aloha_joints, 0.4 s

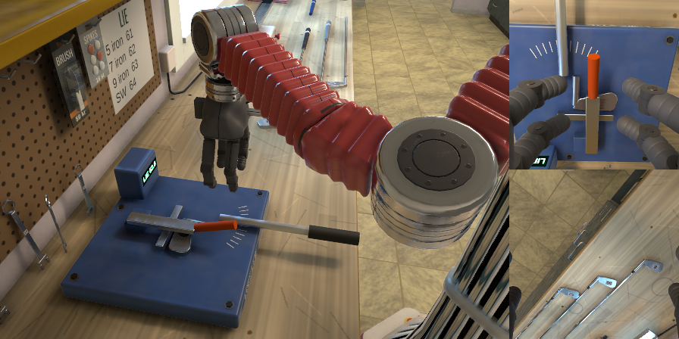R joints 108 12 -87 85 107 -98 -16, 471 15 480, 0 0 -100, 0 100 0, 126, tips 18 -74 147, 18 74 147, -18 74 147, -18 -74 147. L joints -27 62 36 104 -113 101 135, 296 611 223, 1 0 -100, -75 66 0, 43, tips 18 30 146, 18 -29 147, -18 -28 147, -18 28 146. Torso joints 685. Camera -190 850 639, 68 -41 -60, -50 -86 2
[-0.474, 1.079, 0.636, 1.815, -1.978, 1.761, 2.364, 0.34, 0.018, 0.030, 0.146, 0.018, -0.029, 0.147, -0.018, -0.028, 0.147, -0.018, 0.028, 0.146, 1.887, 0.212, -1.526, 1.481, 1.871, -1.706, -0.274, 1.00, 0.018, -0.074, 0.147, 0.018, 0.074, 0.147, -0.018, 0.074, 0.147, -0.018, -0.074, 0.147, 0.685]

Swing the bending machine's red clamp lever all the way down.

[-0.482, 1.084, 0.640, 1.813, -1.968, 1.758, 2.365, 0.62, 0.018, 0.048, 0.146, 0.018, -0.049, 0.147, -0.018, -0.047, 0.147, -0.018, 0.047, 0.146, 1.887, 0.212, -1.526, 1.481, 1.871, -1.706, -0.274, 1.00, 0.018, -0.074, 0.147, 0.018, 0.074, 0.147, -0.018, 0.074, 0.147, -0.018, -0.074, 0.147, 0.684]
